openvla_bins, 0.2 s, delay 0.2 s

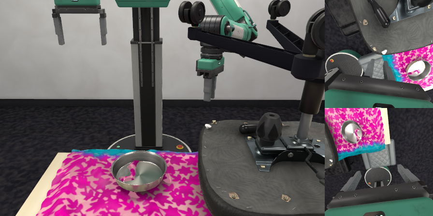R -227 -193 725, 0 91 41, -100 0 1, 110. L 150 -39 815, 0 94 33, -51 29 -81, 26. Camera 465, 0 -91 -41

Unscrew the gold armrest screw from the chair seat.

128 128 128 128 128 128 255 133 138 133 133 148 136 61
